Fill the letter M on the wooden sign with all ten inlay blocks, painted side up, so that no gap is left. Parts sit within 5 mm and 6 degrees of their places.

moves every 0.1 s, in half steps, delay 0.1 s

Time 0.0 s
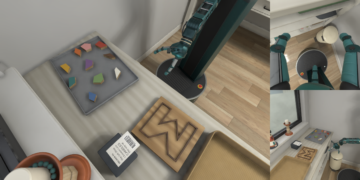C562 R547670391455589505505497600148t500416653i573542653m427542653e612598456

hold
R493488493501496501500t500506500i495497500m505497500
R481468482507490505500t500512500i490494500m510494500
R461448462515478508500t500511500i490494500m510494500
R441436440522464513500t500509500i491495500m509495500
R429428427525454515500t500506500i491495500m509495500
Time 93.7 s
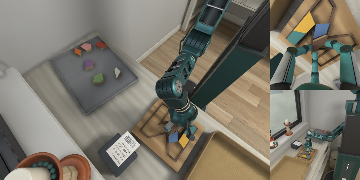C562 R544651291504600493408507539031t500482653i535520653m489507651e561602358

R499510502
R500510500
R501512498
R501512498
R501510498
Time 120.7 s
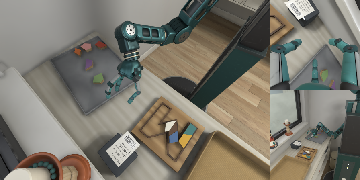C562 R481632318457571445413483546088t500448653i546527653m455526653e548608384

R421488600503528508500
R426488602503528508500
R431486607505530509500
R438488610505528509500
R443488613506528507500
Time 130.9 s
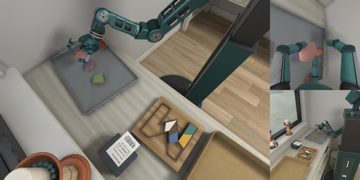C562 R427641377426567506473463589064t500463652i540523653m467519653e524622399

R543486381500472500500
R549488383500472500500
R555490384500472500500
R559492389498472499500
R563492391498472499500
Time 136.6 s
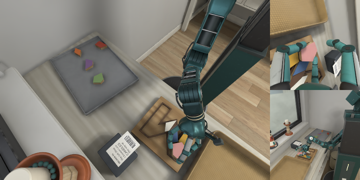C562 R543647262469567433407463506064t500463652i540523653m467519653e570627357

R490504507499498502500
R494506504
R496508503500498500500
R499510502
R502510501
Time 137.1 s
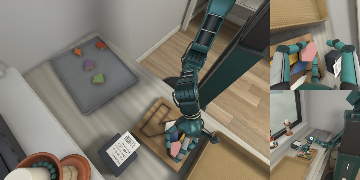C562 R542649263470567432407463504064t500463652i540523653m467519653e569628358

R502510501
R501510503
R501510503
R501510503
R499510502
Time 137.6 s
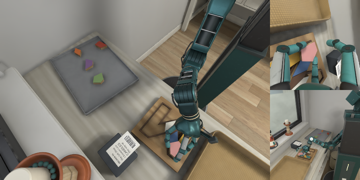C562 R542652263470567432407463504064t500463652i540523653m467519653e569629359

R500508500
R500506500
R502506501
hold
hold
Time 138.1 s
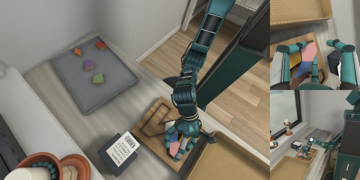C562 R542654264470567432407463504064t500463652i540523653m467519653e570629360

hold
Rt500494500m496502500
hold
Rt500494500m495503500
Rm496502500
Rt500500501m496502500
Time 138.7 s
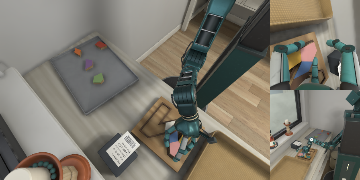C562 R542654263470567432407463504071t500457652i540523653m464521653e570629360

hold
hold
Rm500500499
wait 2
R500488500
R500474500
R500462500
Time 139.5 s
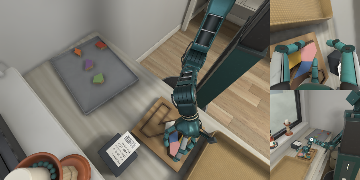C562 R542653264470567432407463504072t500458653i540523653m461522652e570629360

R496460505500502500500
R469462510500506500500
R437468517500512500500
R408476528499518502500
R390484537499522502500
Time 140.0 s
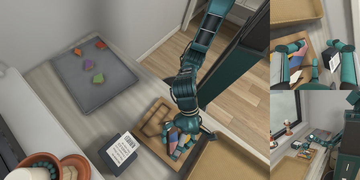C562 R536644265467567433407463508072t500458653i540523653m461522652e566627358

R384488545499522502500
R386490551499522502500
R388492556499522502500
R391492559497522501500
R393494565497522501500
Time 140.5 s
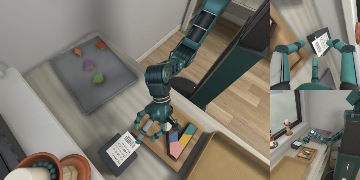C562 R506640278454566440411462526072t500458653i540523653m461522652e555624362

R397496569499524502500
R402496573499524502500
R405496577499522502500
R407496582499522502500
R411496587499522502500
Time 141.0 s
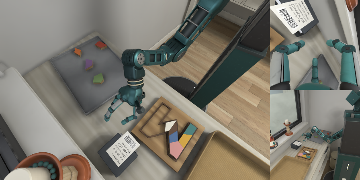C562 R478639297442565450419462544072t500458653i540523653m461522652e545623370

R416496591499522502500
R419496594499522502500
R421496598501522503500
R425498600501522503500
R430498602499522502500
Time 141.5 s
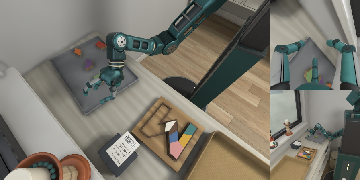C562 R455638321433563462430461560072t500458653i540523653m461522652e537621379

R435498606499522502500
R440498609499520502500
R446498612499520502500
R449498613502522501500
R453498615502522501500
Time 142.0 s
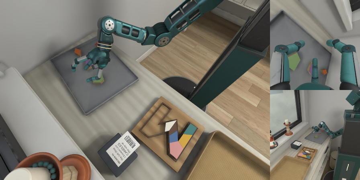C562 R438638350426562475443461572072t500458653i540523653m461522652e531619391

R459498617499522502500
R466498615499520502500
R473498596501516503500
R483500569502512501500
R492500536500508500500
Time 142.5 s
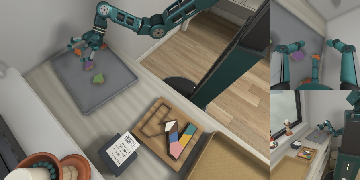C562 R428637380422561488457460581072t500458653i540523653m461522652e527617402

hold
R500500500
hold
R500502500
R500510500e500510500
R501526498e500526500
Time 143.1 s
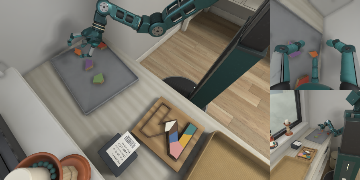C562 R426637385421561491460460583072t500458653i540523653m461522652e527616404

R501536498e500538500
R500534500e500536500
R500522500e500524500
hold
hold
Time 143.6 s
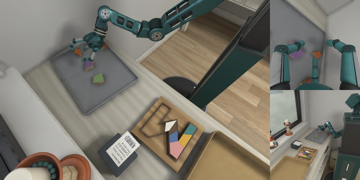C562 R427645385422561491460460583072t500458653i540523653m461522652e527624404

R500498500
hold
hold
R484502519501516498500t500506500i495497500m505497500
R467504542503536499500i490494500m509495500
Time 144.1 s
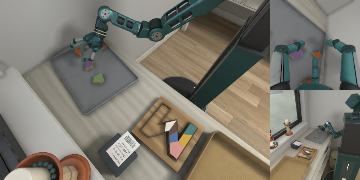C562 R426645385421561492461460583072t500458653i540523653m461522652e527624404

R449506567502560501500m504498500
R441510579501572503500t500503500i495497500m504498500
R455520563500558504500t500503499i498499499m502499499
R476528537500534504500t500507498i495497498m507496498
R492522516499514502500t500501500i499500500m500500501
